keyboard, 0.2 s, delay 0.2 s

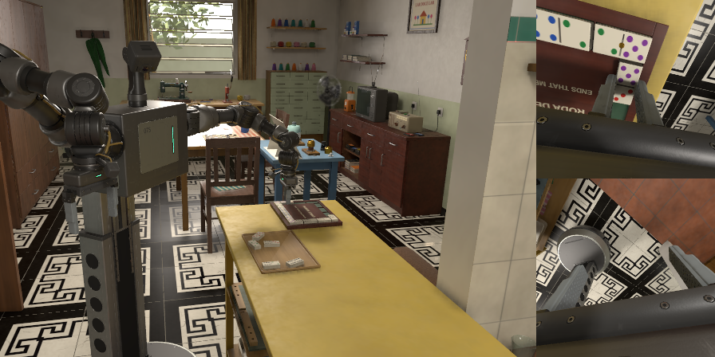R -388 390 997, 0 100 0, -41 0 -91, 110. L 101 703 2080, 0 100 0, -23 0 97, 26. Base. Camera 734, 0 28 96, 100 -2 0

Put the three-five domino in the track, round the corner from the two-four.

L> z12
